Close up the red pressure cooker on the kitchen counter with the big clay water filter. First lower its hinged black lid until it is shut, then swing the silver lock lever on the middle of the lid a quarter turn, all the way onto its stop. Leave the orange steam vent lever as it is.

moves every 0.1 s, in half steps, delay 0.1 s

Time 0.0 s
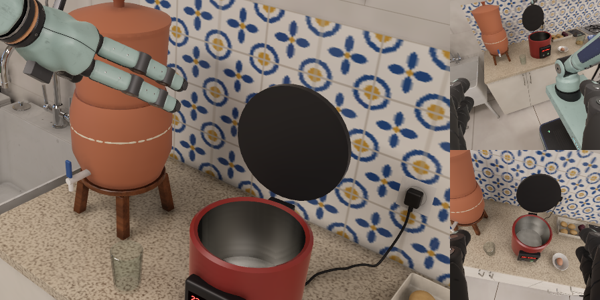C528 R467575438546562564585489448152t500408677i515590678m485590678e388571329 L307575363568548556561506421153t500592677i515409678m485409678e325559267

hold
R500494500 L500494500
R500482500e500482500 L500482500e500482500
R500470500e500468500 L500470500e500468500
R502470501e498464499 L500470500e500464500
R500482500e500480500 L500482500e500478500
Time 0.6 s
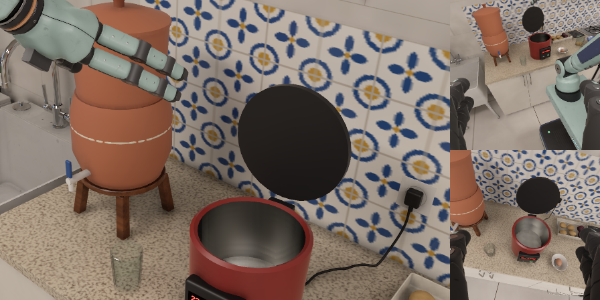C528 R467570438546562564585489448152t500408677i515590678m485590678e388568330 L307570363568548556561506421153t500592677i515409678m485409678e325556267

hold
hold
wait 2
R502500501
R506502506498498499500t500504500i500497500m500497500
R512504512495496497500t500507500i500493500m500493500
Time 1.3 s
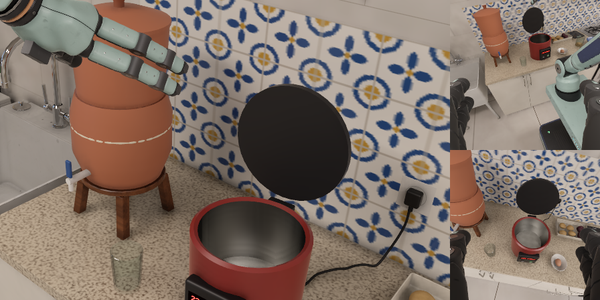C528 R467569438546562564585489448152t500408677i515590678m485590678e388565329 L307569363568548556561506421153t500592677i515409678m485409678e325554267

R521506522490494494500t500510500i500490500m500490500
R530508532484492492500t500510500i500489500m500489500e521472539
R540510543478488489500t500509500i500489500m500489500e532464552
R549512551475486487500t500508500i500489500m500489500
R556516558473484486500t500506499i500490499m500490499
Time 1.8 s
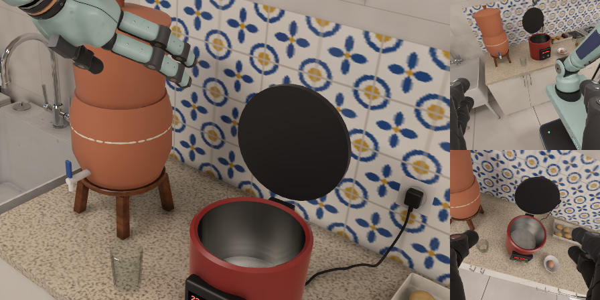C528 R473571444546566559587479456133t500421677i515576679m485576679e394560337 L307569363568548556561506421153t500592677i515409678m485409678e325553267

R559516561474482484500t500506499i500490499m500490499
R559516561473482483500t500506500i500489500m500489500
R559516561473482483500t500507500i500489500m500489500
R559516561473484483500t500508500i500488500m500488500
R559516561473484483500t500509500i500488500m500488500
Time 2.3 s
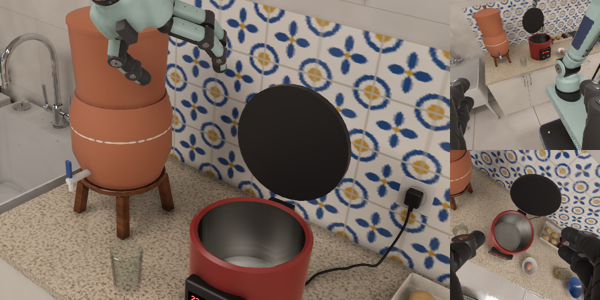C528 R490576461547574547588457481104t500432677i515559678m485559678e413549359 L307569363568548556561506421153t500592677i515409678m485409678e325553267

R559516561472484485500t500509500i500488500m500488500
R558516563472482485500t500509500i500495500m500495500
R558516563473482483500t500509500i500495500m500495500
R557516560473482483500t500509500
R557516560474484484500t500509500
